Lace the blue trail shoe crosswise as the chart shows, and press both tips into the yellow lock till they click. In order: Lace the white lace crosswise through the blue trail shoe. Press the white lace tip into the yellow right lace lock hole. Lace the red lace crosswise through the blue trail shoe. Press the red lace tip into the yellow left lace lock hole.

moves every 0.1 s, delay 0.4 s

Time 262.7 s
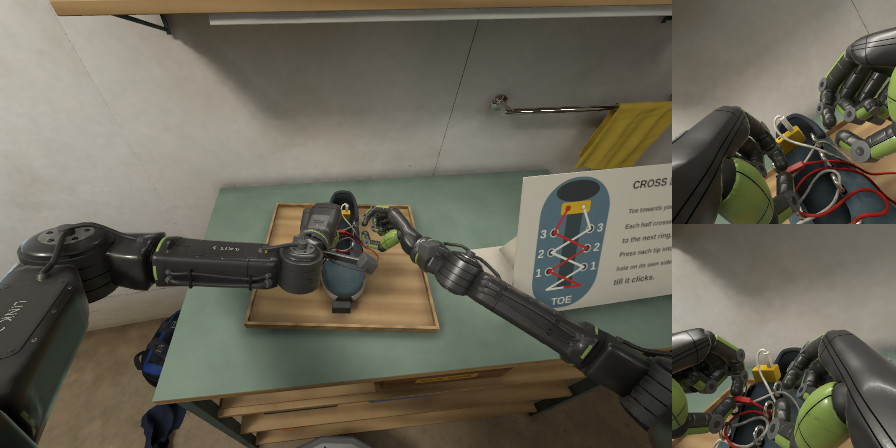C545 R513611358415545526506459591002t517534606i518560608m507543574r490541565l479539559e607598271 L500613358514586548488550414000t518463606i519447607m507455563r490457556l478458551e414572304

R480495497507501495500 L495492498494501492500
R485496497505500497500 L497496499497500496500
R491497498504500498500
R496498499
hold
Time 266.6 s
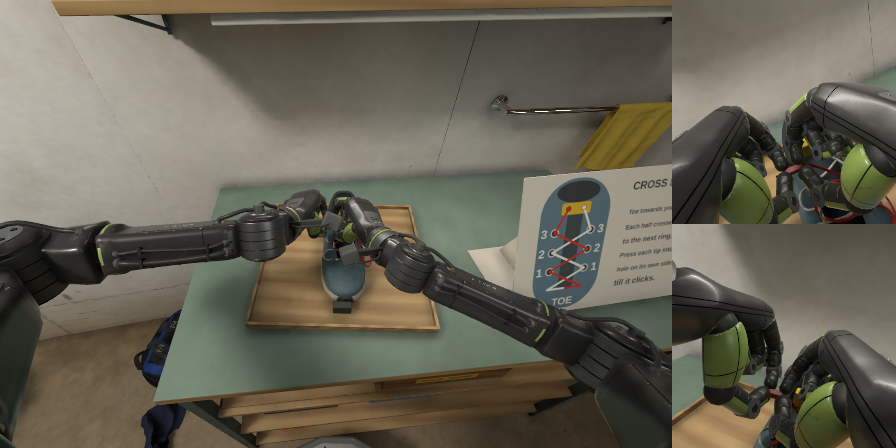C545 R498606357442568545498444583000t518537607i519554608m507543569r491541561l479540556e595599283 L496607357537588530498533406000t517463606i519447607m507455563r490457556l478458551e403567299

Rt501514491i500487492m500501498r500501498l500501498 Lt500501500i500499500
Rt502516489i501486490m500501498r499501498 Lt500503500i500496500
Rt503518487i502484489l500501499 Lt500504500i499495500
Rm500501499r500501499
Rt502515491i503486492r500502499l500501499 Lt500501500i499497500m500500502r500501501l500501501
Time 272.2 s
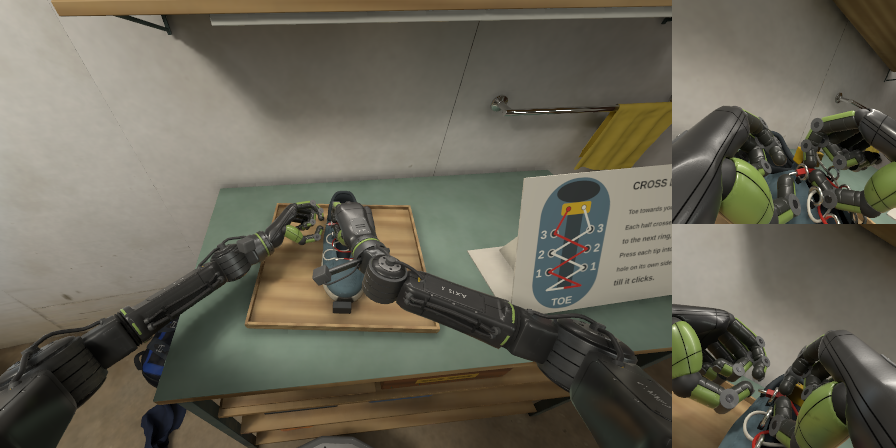C545 R499613365470570565488429570000t517537607i519553608m507546563r490544555l478542550e587602286 L495615365595528511497546411002t517466607i518440608m506457574r490460566l478461560e405603278

L506499499499495502500
L506500499
L505500499500499501500
hold
hold
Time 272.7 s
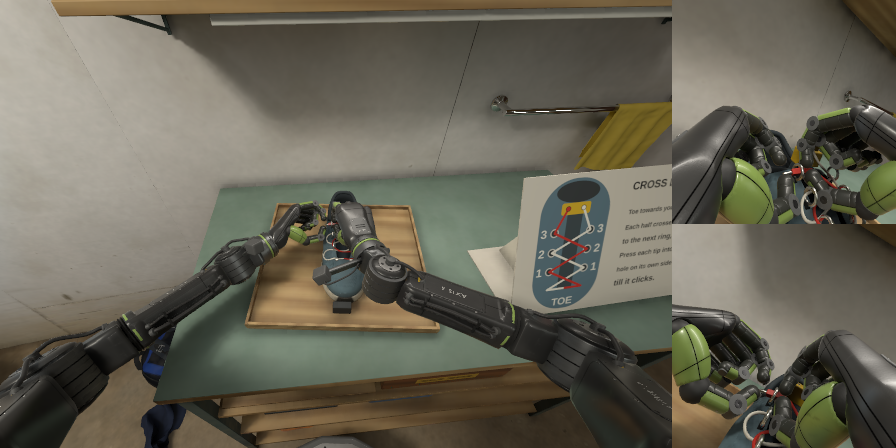C545 R499613365469569565488429570000t517537607i519553608m507546563r490544555l478542550e587602286 L497615365593531518501546411002t517466607i518440608m506457574r490460566l478461560e405605277

hold
Lt500496500i500505500
hold
Li500505500
Lt501502500i501505500
Li501505500
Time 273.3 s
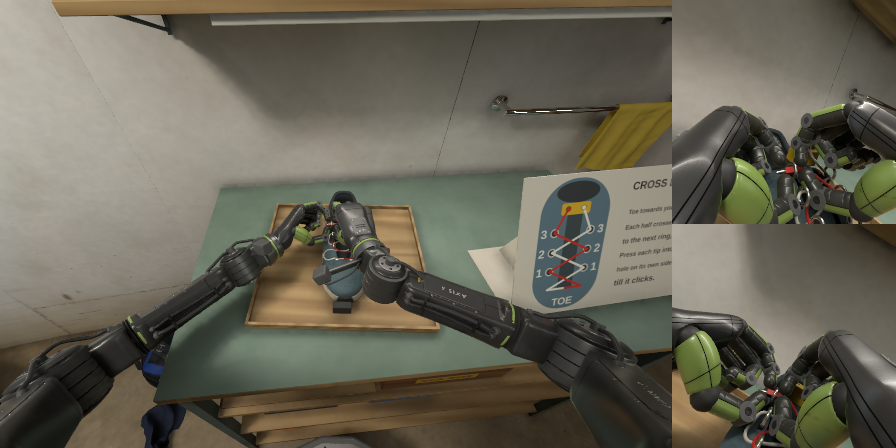C545 R499613365469569565488429570000t517537607i519553608m507546563r490544555l478542550e587602286 L498615365592533520503545411002t517466607i518440608m506457574r490460566l478461560e407606276

Lt501500499i501502499
Lt501493496i501506496m500500498r500500498l501500498
Lt501487493i502511492m500500497r500500497
Lt501486493i502513492m500500497l501500497
Lt502487493i503513491m500500497r500500497
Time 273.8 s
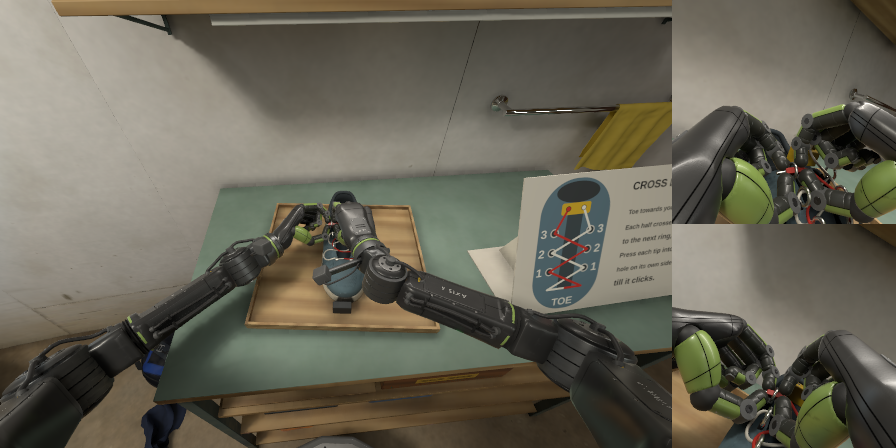C545 R499613365469570565488429570000t517537607i519553608m507546563r490544555l478542550e587602286 L498615365592533520503545411000t518465607i519446609m506457574r490460566l478461560e407606276

Lt502487493m500500497r500500497l501500497
Lt502486492i503514490m500500497
Li503514491m500500497r500500497l500500498
Lm500500497l500500498
hold
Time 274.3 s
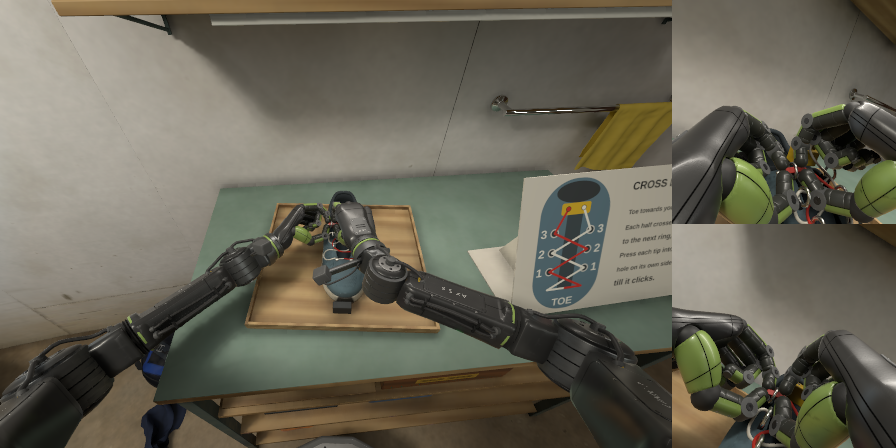C545 R499613365469570565488429570000t517537607i519553608m507546563r490544555l478542550e587602286 L498615365592533520503545411000t517462606i519446608m506457570r490460562l479461556e407606276

Rt503521485i504482486m500499501r500499501l500499501 Lm500500497r500499498l500499498
Rt502512492i502491493m500499504r500500503l500500503
Rt501501497i500502498m499498508r500498505l501498504
Rt500497499i499507499m499498508r500498506l501498505 Lm500499498r499499499l500499499
Ri499508500m500499507
R499498498t500497500i498507501m500500505
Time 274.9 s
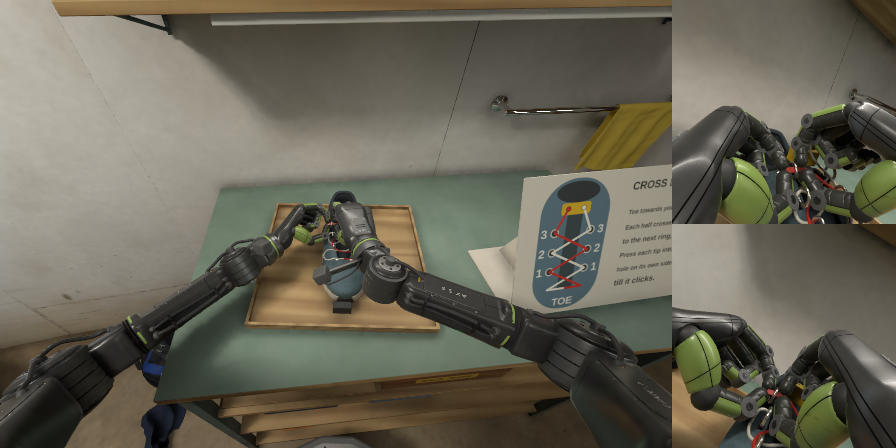C545 R499613365469570565488429570000t517537607i519553608m507545563r490543555l478542551e587601286 L498615365592533520503545411000t517462606i519446609m506456566r490460559l479460553e407606276

Ri498506501m500500502r500500502l500500502 Li503515490m500499500r500499499l500499499
Ri499500500m500501501r500500502
Ri500498500r500500502
Rr500500502l501500502
R502497498t501500501 L498500499
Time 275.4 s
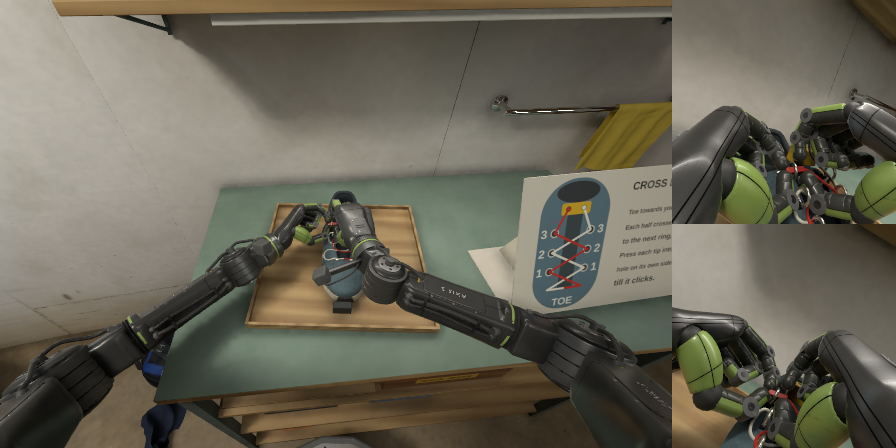C545 R499613365469569565488429570002t517534606i518560607m506543573r490541562l478539556e587602286 L498615365592533520503545411000t517462606i519446609m506455563r490459557l478459552e407606276

R505494496 L494501499
R507486494r500499501 L490501499500500501500
R505476494 L489500499500500503500
R502474495498498503500 L490497499500500507500
R499478495494496508500 L490495500500500512500
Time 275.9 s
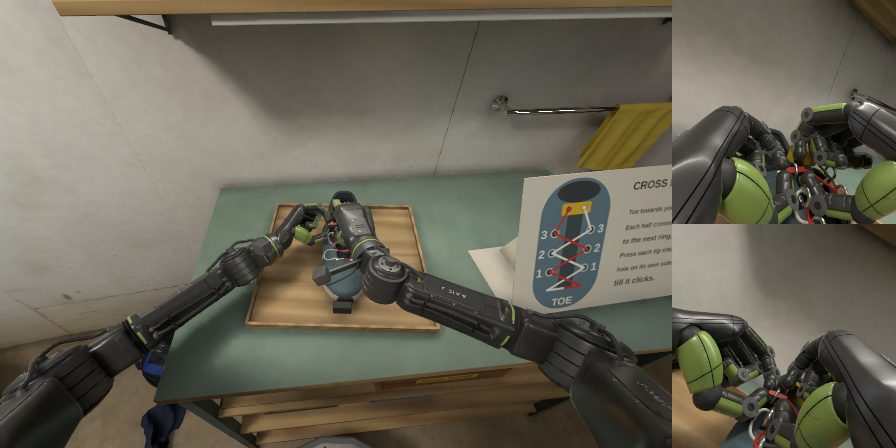C545 R499613364469570565488429570003t517534606i518560608m506544574r490541565l479539559e588601286 L498615365592533520503545411000t518462606i519446609m506455563r490458556l478458551e407606276

R497485497492494511500e508489504 L491492500501500516500
R496491498491493513500e508490503 L491491500501499518500
R495494498490493513500 L489489499501499518500
R495494498490493513500 L484484499501499518500
R494494498491493513500 L482479499502499518500e484435516
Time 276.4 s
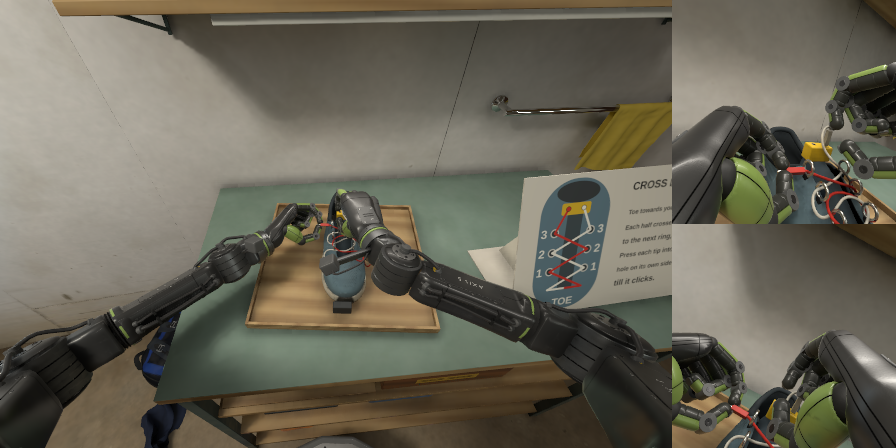C545 R501603362464570561489432572003t518534607i518560608m506544574r490540566l479539559e592597287 L493615365588542520498545411000t518462606i519446609m506455563r490458556l478458551e400599278

R494495498491493513500 L484477498503500519500e490435514
R495495498491494513500 L485476497503500519500
R496494498490494514500 L485476497502500518500
R495495498490493514500 L483473496503499518500
R495495499491493513500 L480469496503498519500
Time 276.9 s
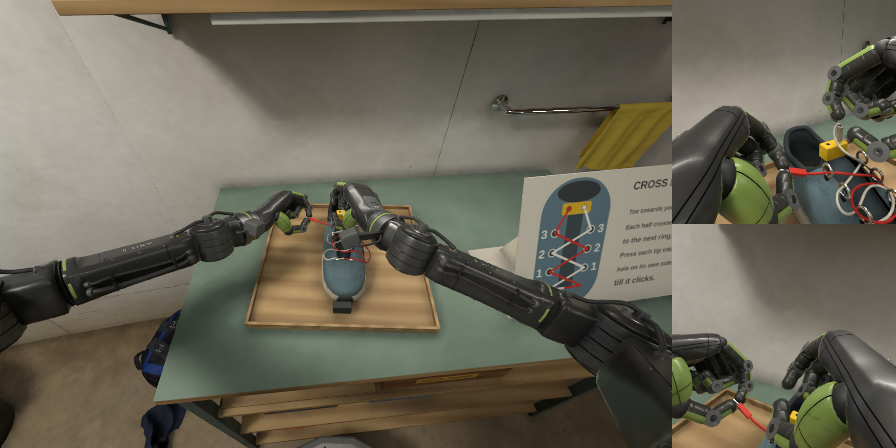C545 R497600360440568542494444582003t518534607i518560608m506544574r490540566l479539559e595593287 L486610365570568522485545412000t518462606i519447609m506455563r490458556l478458551e390572286

R495496498491493513500 L477465494503497517500
R495495498491493513500 L473459492503496514500
R495496498492494511500 L475461491503496510500e493468479
R496497498494496508500 L481468492502496505500e491484481
R498498499497498505500 L492482495499498497500e492500489
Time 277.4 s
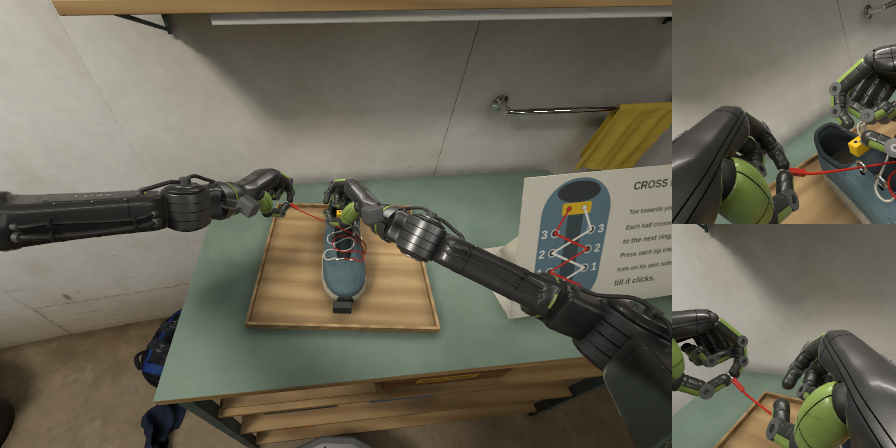C545 R493597359421557522495458591003t518534607i518560608m506544574r490540566l479539559e597591288 L475598364542586528472542414000t518462606i519447609m506455563r490458556l478458551e388542287

L505498498497500489500
L512508500497500484500
L514511499497501482500
L514511498496501482500
L515511498496501482500
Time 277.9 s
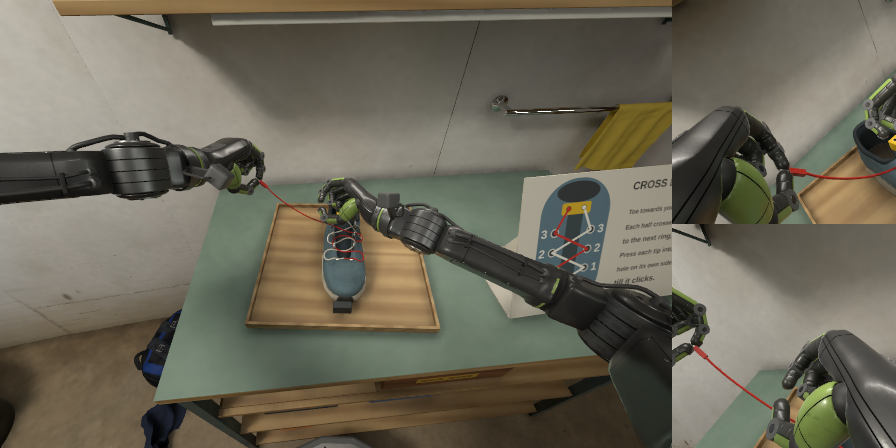C545 R490595358410544507493469595003t518534607i518560608m506544574r490540566l479539559e598588290 L463581361529590533472541413000t518462606i519447609m506455563r490458556l478458551e384529278

L515511498497500482500
L514512498497500482500
L514512499497501482500
L515512499496501482500
L516512498496501482500
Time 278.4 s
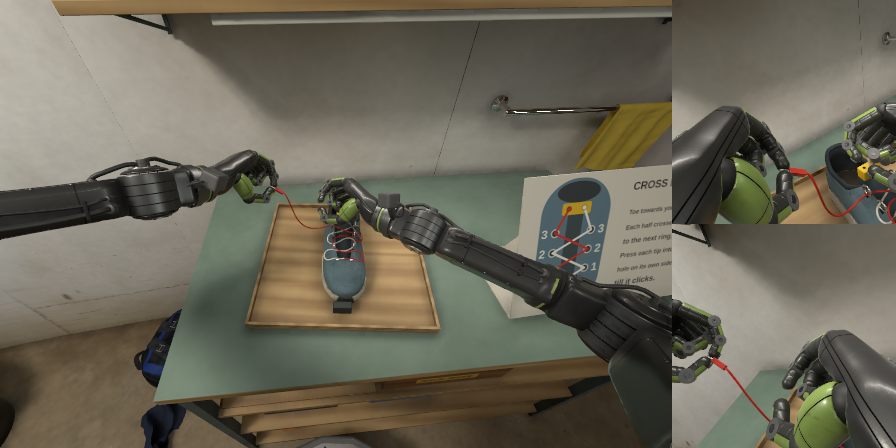C545 R490595358410544507493469595003t518534607i518560608m506544574r490540566l479539559e598588289 L472587360557578526484541410000t518462606i519447609m506455563r490458556l478458551e381544279

L515512498497501482500
L515513498497501482500
L515513498496501483500
L514512498497500485500
L511508498498500488500
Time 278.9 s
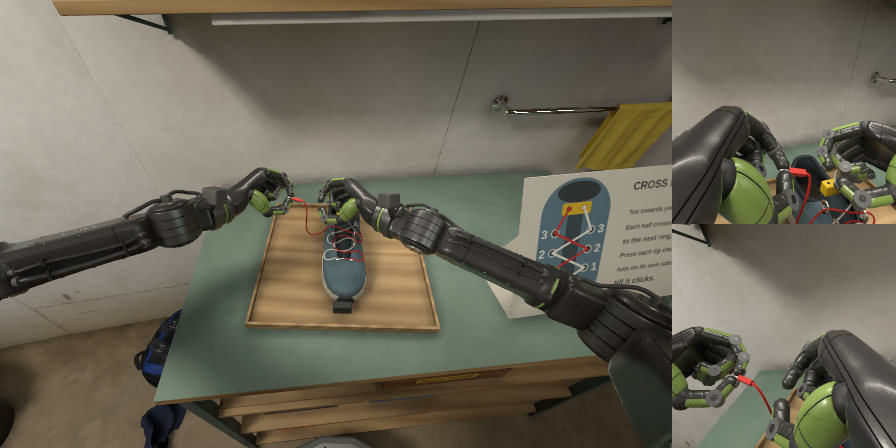C545 R490595358410544507493469595003t518534607i518560608m506544574r490540566l479539559e598588289 L480592360580557521497538408000t518462606i519447609m506455563r490458556l478458551e383566279

L506505498499500493500
L503501499499500497500
hold
hold
hold
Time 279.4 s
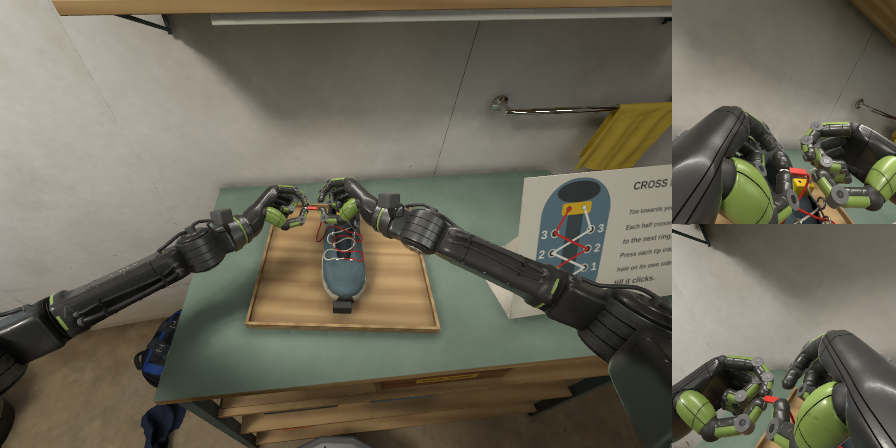C545 R490595358410544507493469595003t518534607i518560608m506544574r490540566l479539559e598588289 L488598359593532517506532405000t518462606i519447609m506455563r490458556l478458551e390589276

R500499498500500503500
R500501498501501506500
R499503498503502510500
R499503498503503513500 L500499499
R500503498503503513500
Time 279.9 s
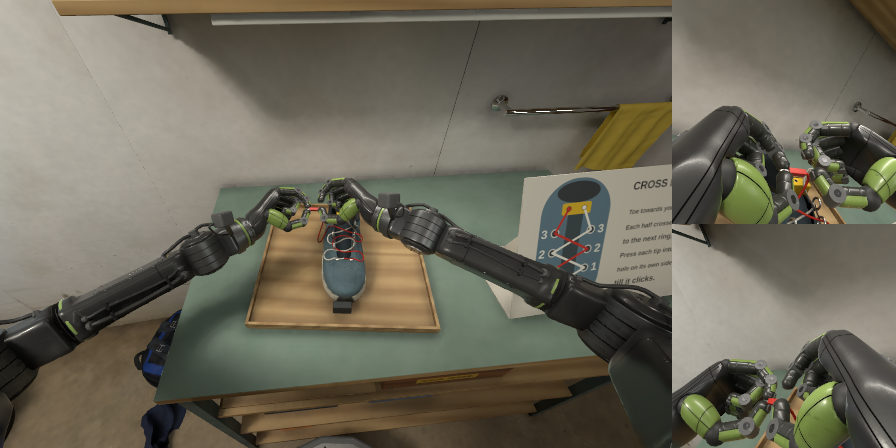C545 R490595358410543507493469595003t518534607i518560608m506544574r490540566l479539559e598588289 L488598359594530517507531405000t518462606i519447609m506455563r490458556l478458551e391591275

R499503499503502510500
R497503500502501506500
R496501500501501503500
hold
R500499499
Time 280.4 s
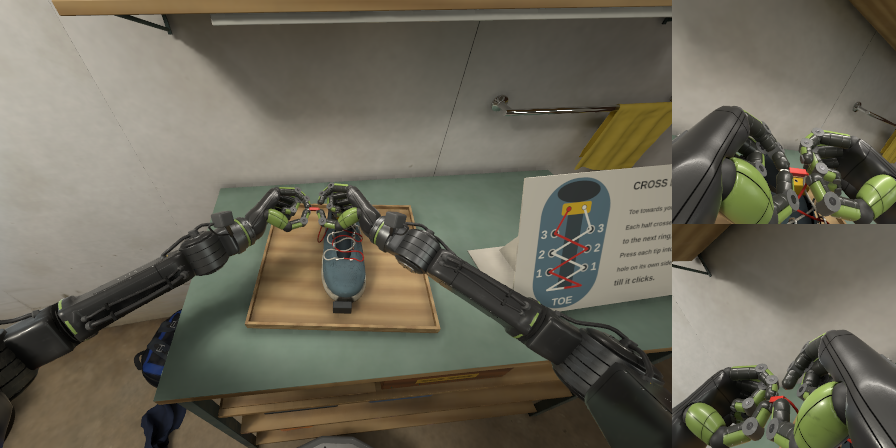C545 R489596358404526512502465594003t518534607i518560608m506544574r490540566l479539559e593602282 L488598359594530517507531405000t518462606i519447609m506455563r490458556l478458551e391591275

hold
Rt500504499i501495500
hold
Rt500504500i501495500
R500499499t499498500i500495500
Rt500497500i499500500
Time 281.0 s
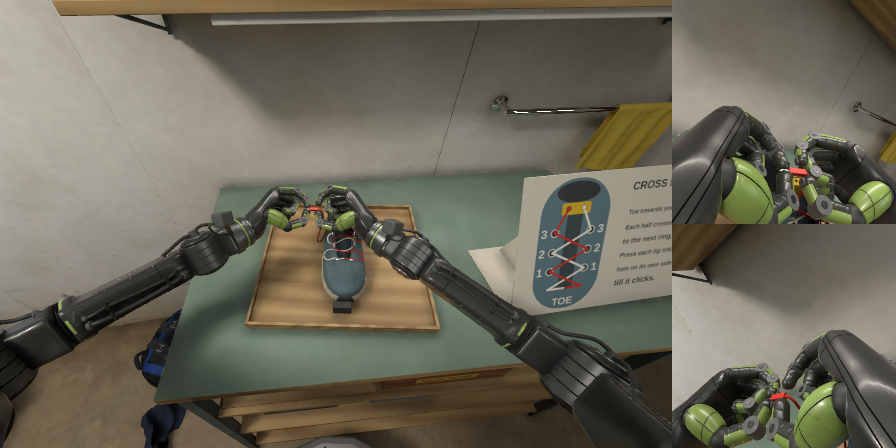C545 R488597358403521514505464593003t518534607i518560608m506544574r490540566l479539559e589607279 L488598359594530517507531405000t518462606i519447609m506455563r490458556l478458551e391591275

Rt501506496i501493496m500500499r500500499l500500499
Rt502515491i503487490m500500497r500500497l500500497
Rt502520487i504482486
Rt502520488i504482487m500500497r500500497
Rm500500497r500500497l501501498
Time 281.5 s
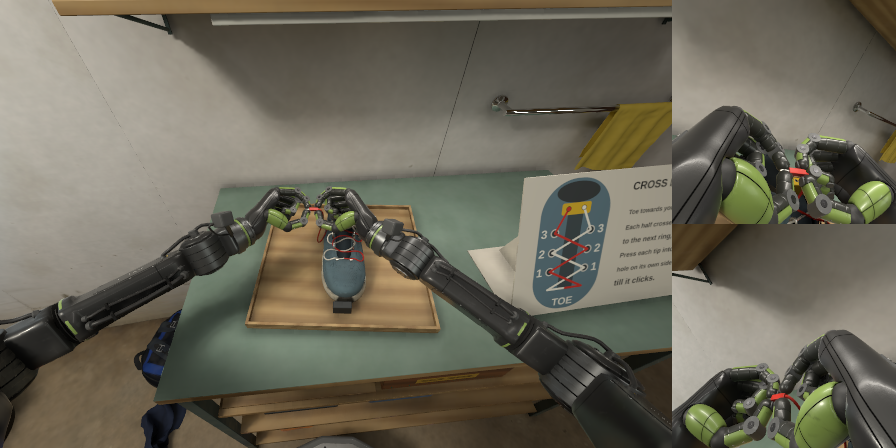C545 R488597358403521514505464593000t518535606i519555608m506544574r490540566l479539559e589607279 L488598359594530517507531405000t518462606i519447609m506455563r490458556l478458551e391591275

Ri504481486m500500497l501501498
Rt503520487m500500497r500500497l501501498
Ri505480485m500500497r500500497l500500498
Lt501492496i502508495
Rm500500497r500501497l500500498 Lt500501500i500501500
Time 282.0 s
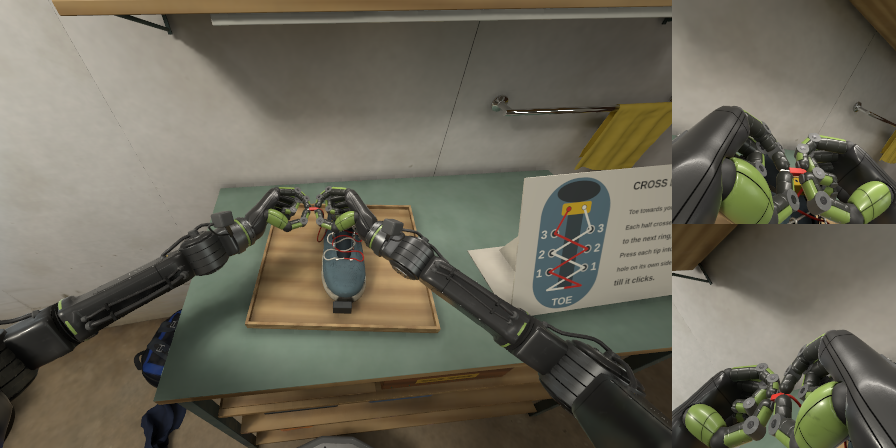C545 R488597358403521514505464593000t518538606i519554608m506544570r490540562l479540556e589607279 L488598359594530517507531405000t518462606i519447609m506455563r490458556l478458551e391591275

Lt499502500i499498500
Lt499505500i498496500
Rt503521486m500501498r500501499l500501499 Lt500506501i499491500m500501503r500501502l500501501
Lt500504500i499494499m500501506r500503503l501503503
Lt500499500i499497499r500501506l500501504
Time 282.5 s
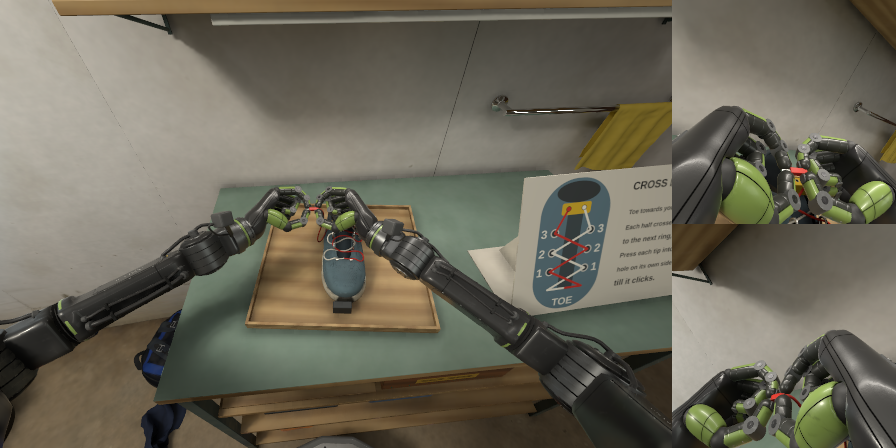C545 R488597358403521514505464593000t518538606i519554608m507544566r490540558l479540553e589607279 L488599359594530517507531405000t519462607i521447609m506455563r490458556l478458551e391591275

Ri505479485r499501499l500501499 Lm500500506r500501504l500501503
Lm500500505r500500503l501501505
Lm500501504r500500502
L499499499m500500503r500500502l501500504
L497499499m500500502r500500502l500500502
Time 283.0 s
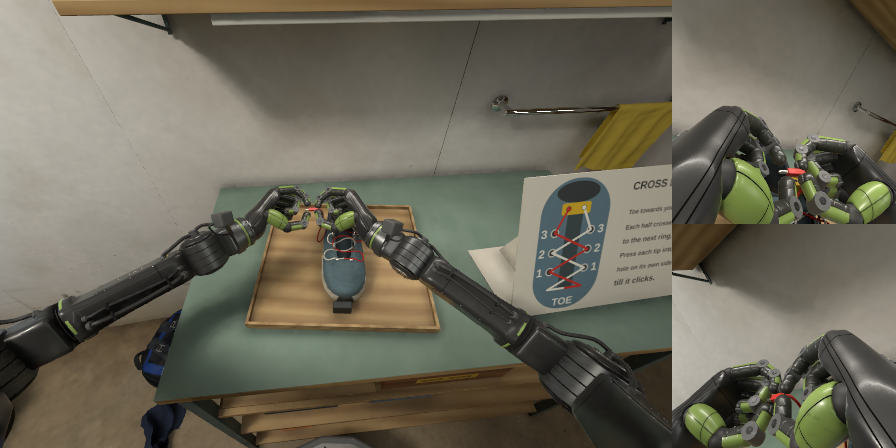C545 R488597358403521514505464593000t518538606i519554608m507545563r490541557l478541552e589607279 L488598359594530517507531405004t518467607i518440608m506456568r490460561l478460554e391591275

R501499499499500498500 L494499500r500500502
R503498500499501495500 L493499500501500501500r500500502
R505497502498502490500 L493500498501499502500
R506498503496503486500 L495500497501499503500
R507498504496504483500e512473517 L498500496502499504500
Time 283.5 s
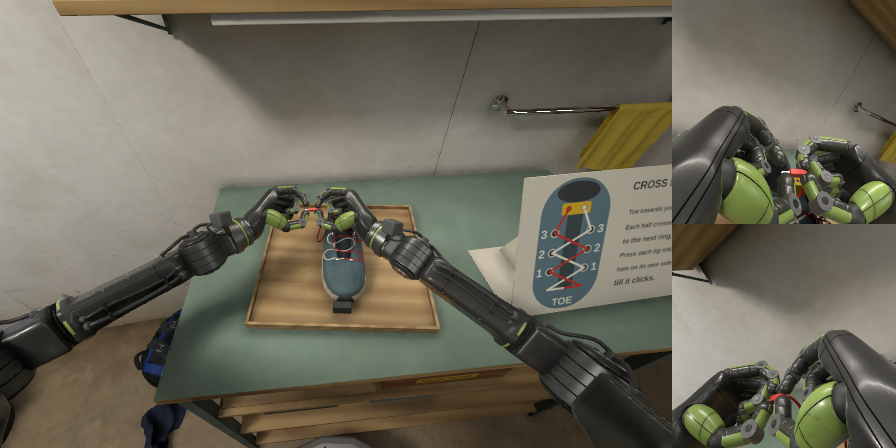C545 R488597358403521514505464593000t518537607i519554609m507545563r490542556l478542551e589607279 L487598359594530517507531405003t518465607i518440608m506456574r490460564l479461559e390591275

R508498504496504482500e511471518 L501501495502499506500
R508497504496504482500 L502502494502499506500
R506498503495504482500 L502501494502499506500
R506498504495504482500 L501502493502498507500
R506498504495503482500 L501501493502498507500
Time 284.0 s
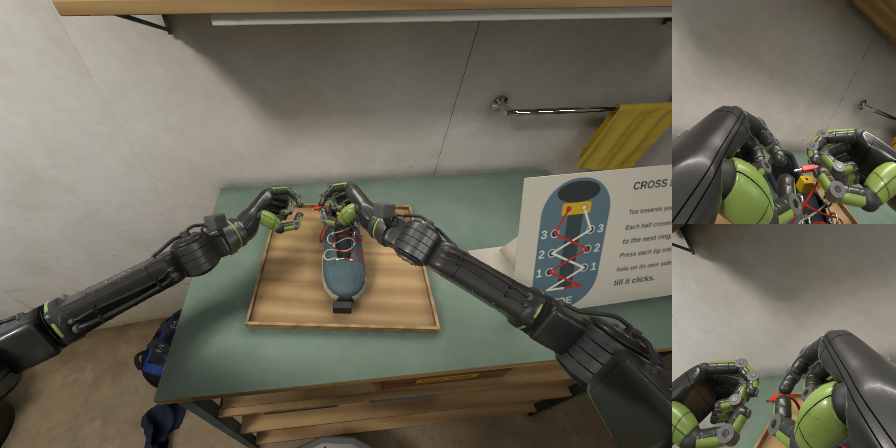C545 R491598360412544517502468595000t518537606i519554609m507545563r490542556l478542551e593599285 L484599359592535519507533406002t518465607i518440608m506456574r490460566l479461559e388589274

R506498504496503482500 L502501494502498507500e497492503
R506498504496504482500 L502501494502499507500
R505498503495504482500e489475517 L502501494502499507500
R505498503495504482500 L502501494502499506500
R505499504496504482500 L502501493503498506500
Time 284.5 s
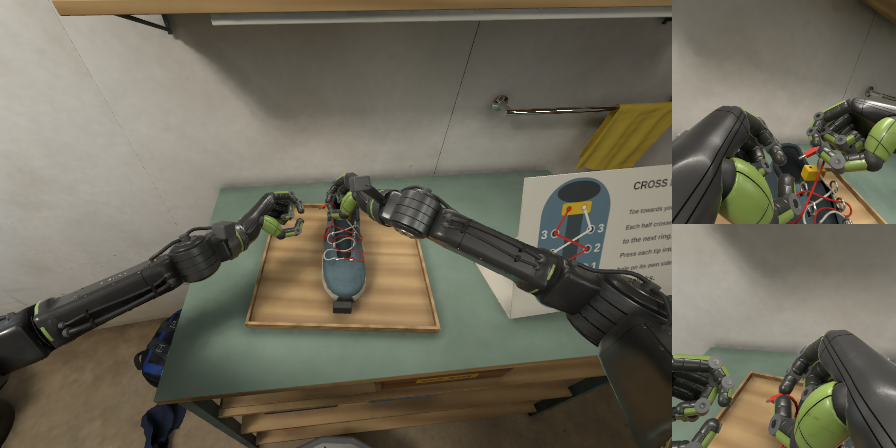C545 R495599363432571517500476597000t518537606i519554609m507545563r490542556l478542551e594585294 L485601356586545523505537407002t518465607i518440608m506456574r490460566l479461559e387587273

R505499504496503482500 L502502493503498507500
R505499505495504482500 L502502494502499507500
R505499504495504482500 L502501494502499507500
R504501504496503482500 L502501494502499506500
R502502504497502482500 L502501494502499506500
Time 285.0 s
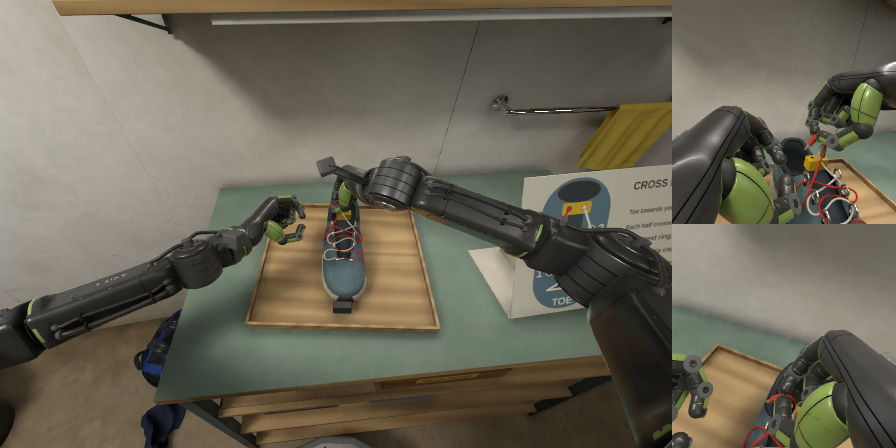C545 R499599366461591515501484599000t518537606i519554609m507545563r490542556l478542551e588573302 L485603353580554528503542409002t518465607i518440608m506456574r490460566l479461559e386584274

R501504504497502481500e472484510 L502501495501499505500
R500506503498502481500e472486508 L502501496501499504500
R500505503499501484500e475490506 L502500497501499503500
R500503502499501488500 L502499497501499502500
R501501500499501493500
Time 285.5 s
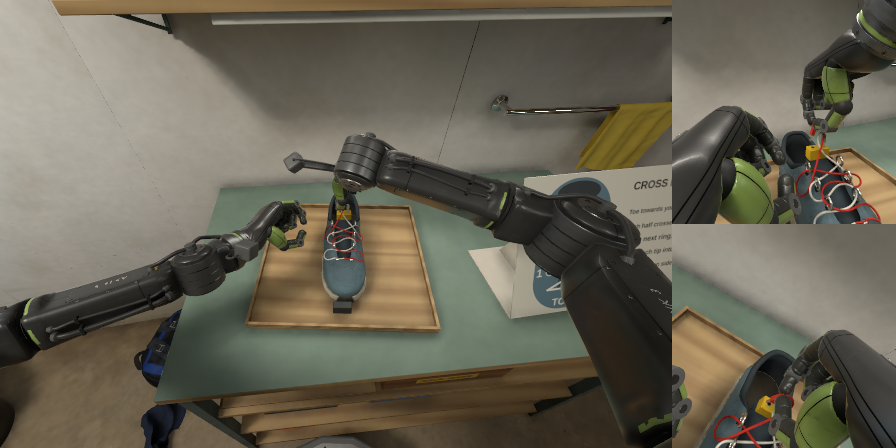C545 R502601368494599509502491600000t518537606i519554609m507545563r490542556l478542551e576564308 L486604351572562531500545411002t518465607i518440608m506456574r490460566l479461559e385582275

R501500499500500497500 L502499498
hold
hold
L501499499500500501500
hold
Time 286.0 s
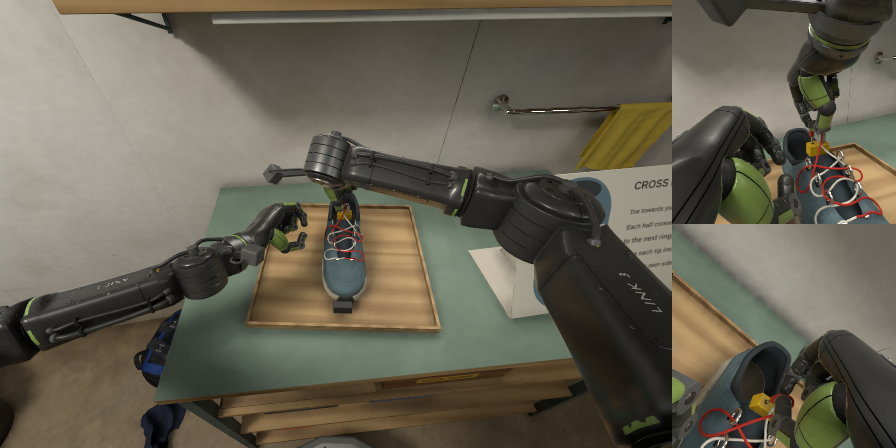C545 R502604370517598507502493600000t518537606i519554609m507545563r490542556l478542551e565559311 L486605350569564533499546411002t518465607i518440608m506456574r490460566l479461559e386582275

hold
R501499500
R502500500
R502501500
R501503500
R501503499
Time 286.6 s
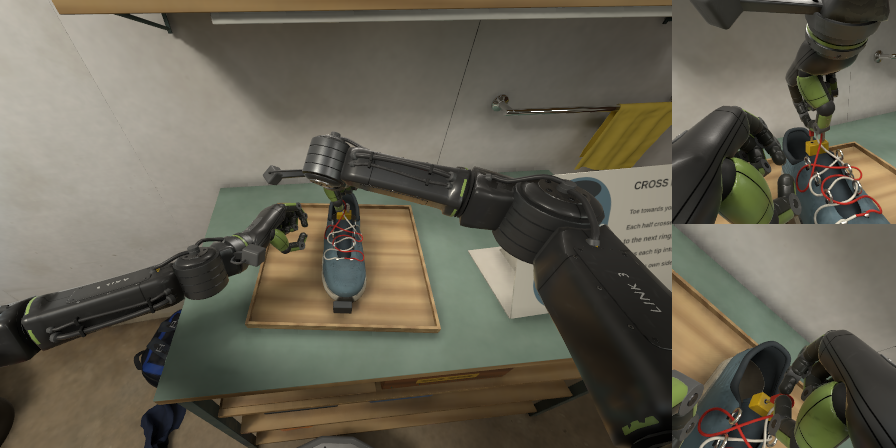C545 R502604370518598507502493600000t518537606i519554609m507545563r490542556l478542551e565559311 L486605350569565533499546411002t518465607i518440608m506456574r490460566l479461559e386582275

hold
R501501498
hold
hold
hold
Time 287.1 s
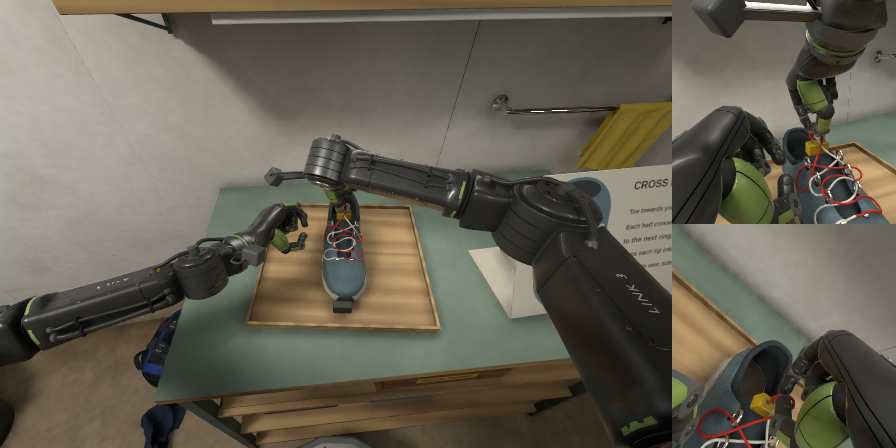C545 R503605370518598507502493600000t518537606i519554609m507545563r490542556l478542551e565559311 L486605350569565533499546411002t518465607i518440608m506456574r490460566l479461559e386582276

R501501498
hold
R501503497
R501506498
R501508498
R501509498
R502510498
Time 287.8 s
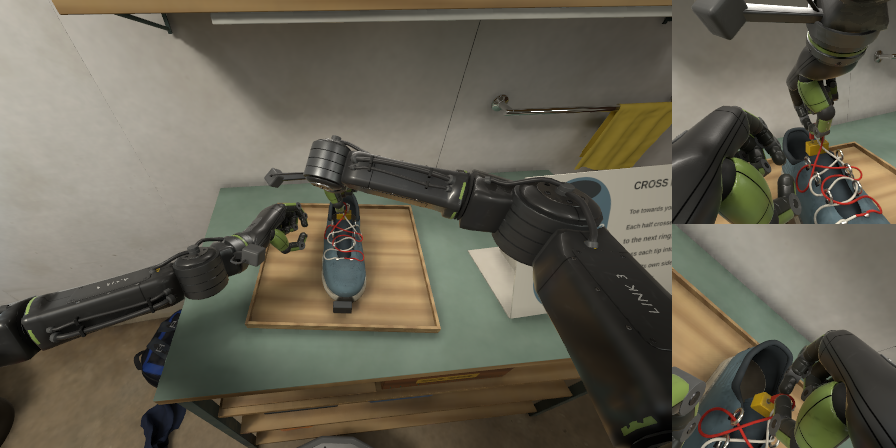C545 R503605370518598507502492600000t518537606i519554609m507545563r490542556l478542551e565560311 L486605350569565533499546411002t518465607i518440608m506456574r490460566l479461559e386582276

hold
hold
hold
R502507498
R502508498
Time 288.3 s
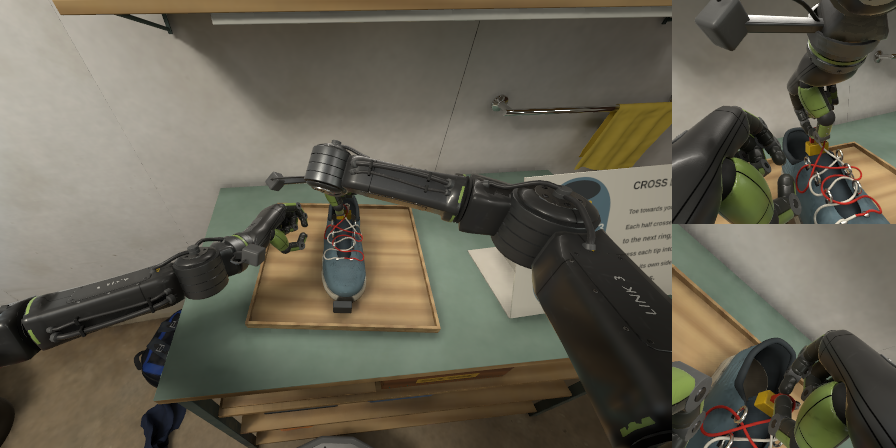C545 R503607370517598507502492600000t518537606i519554609m507545563r490542556l478542551e565561311 L486605350569565533499546411002t518465607i518440608m506456574r490460566l479461559e386582276

R503509498
hold
R503509498
hold
hold
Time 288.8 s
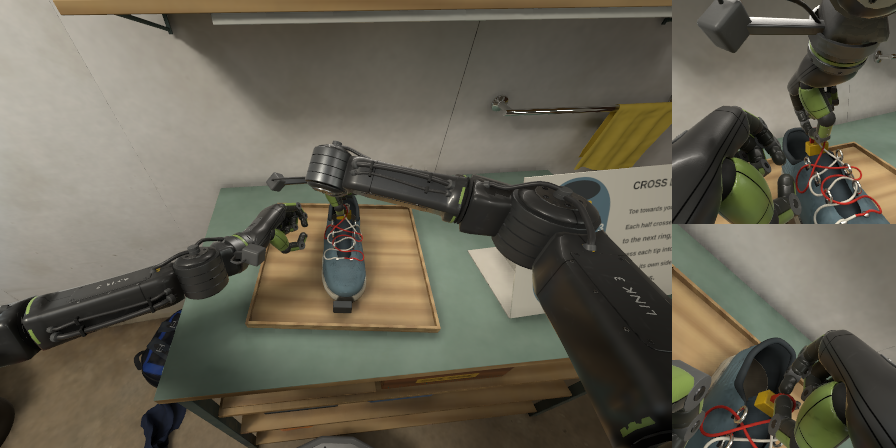C545 R503607371517598508502492600000t518537606i519554609m507545563r490542556l478542551e565561311 L486605350569565533499546411002t518465607i518440608m506456574r490460566l479461559e386582276

hold
R502510497
hold
R501509496
hold
R501510496
hold
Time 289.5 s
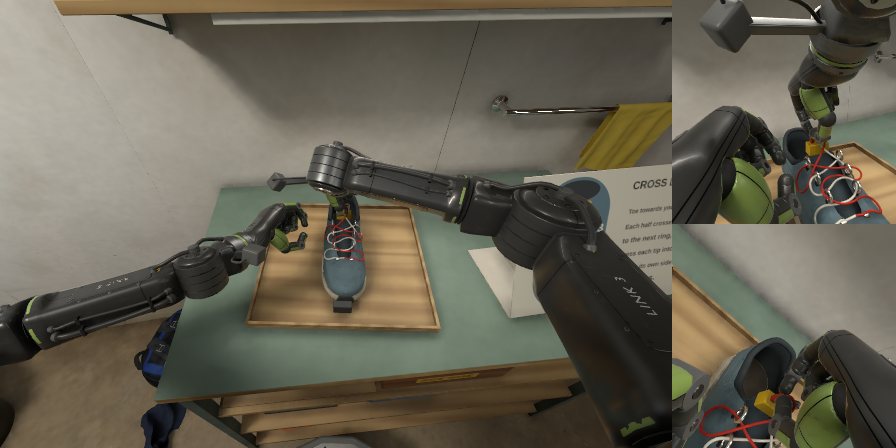C545 R503607371517598508502492600000t518537606i519554609m507545563r490542556l478542551e565561312 L486605350569565533499546411002t518465607i518440608m506456574r490460566l479461559e386582276

hold
hold
R502510497
R502511499
R503511500
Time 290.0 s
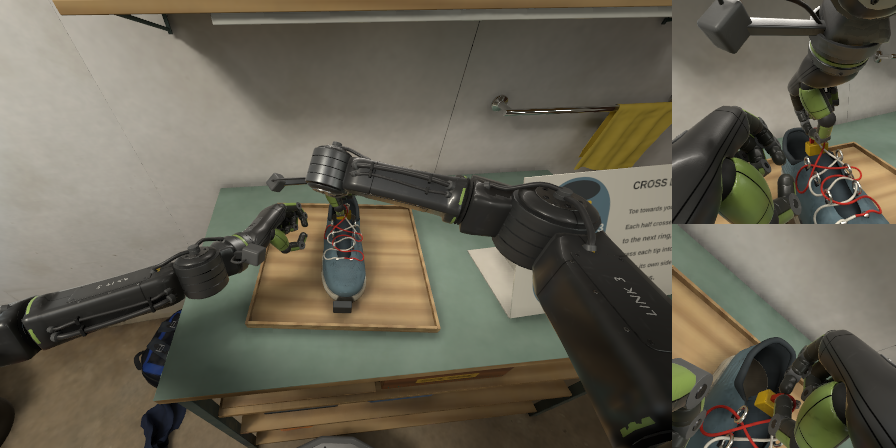C545 R503607370517598508502491600000t518538606i519554608m507545563r490542556l478542551e565561311 L486605350569565533499546411002t518465607i518440608m506456574r490460566l479461559e386582276

R503511500
hold
hold
hold
R502512499
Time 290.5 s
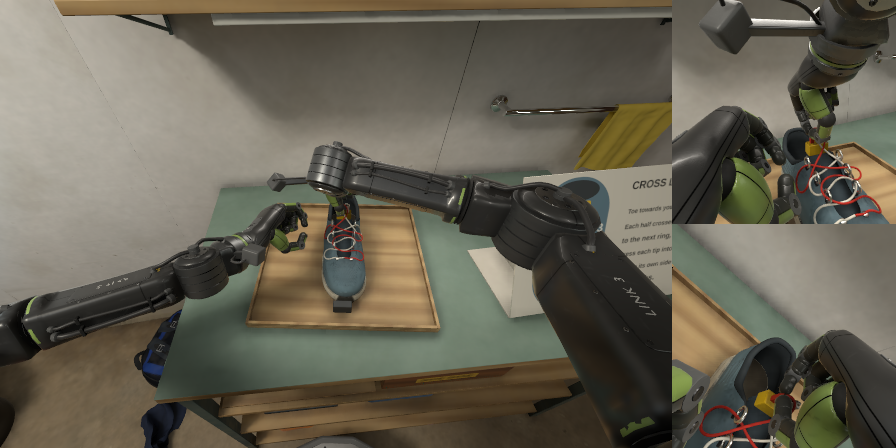C545 R503607371517598508502492600000t518537606i519554608m507545563r490542556l478542551e565562312 L486605350569565533499546411002t518465607i518440608m506456574r490460566l479461559e386582277

R501512499
R500511498
R499511497
R499512497 L500500501
R499512497
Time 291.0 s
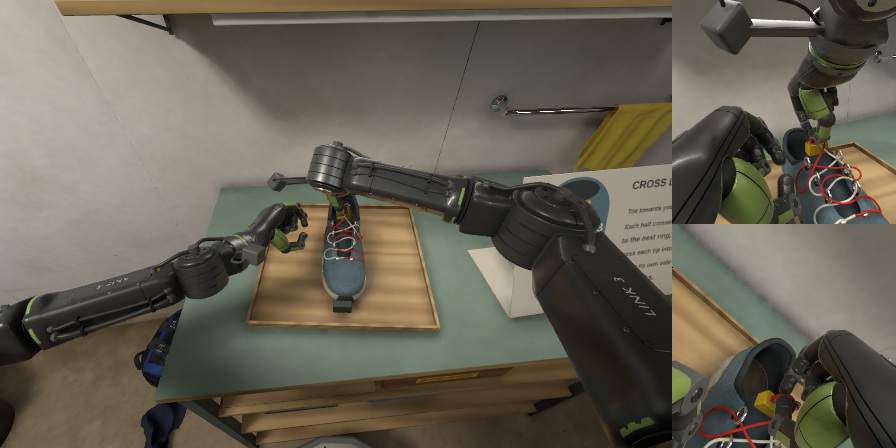C545 R503608371517598508502492600000t518537606i519554608m507545563r490542556l478542551e565562312 L486605350569565533499546411002t518465607i518440608m506456574r490460566l479461559e386582277

R499511497
hold
hold
hold
R501512497
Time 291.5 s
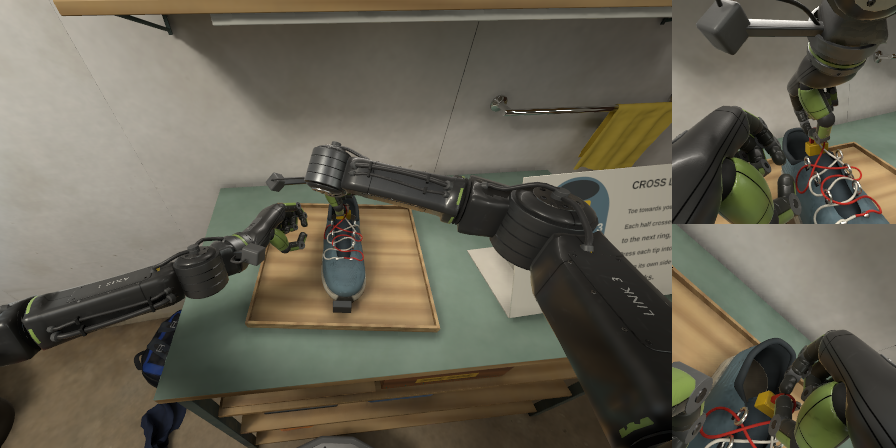C545 R503607371517598508502491600000t517537605i519554608m507545563r490542556l478542551e564562312 L486605350569565533499546411002t518465607i518440608m506456574r490460566l479461559e385582276

R502511497
R504511497
R504511497
R504512497
hold
